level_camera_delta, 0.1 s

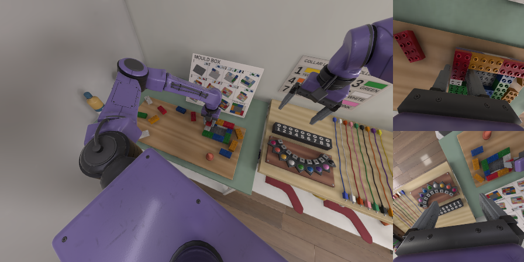R 344 348 283, 0 100 0, -79 0 62, 94. L 76 649 444, -1 100 0, 93 1 -38, 41. Base. Head 38 59. Camera 703, 0 86 51, 100 0 0

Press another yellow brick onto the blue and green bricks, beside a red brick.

R500500500 L500488500500500500505 B500500500
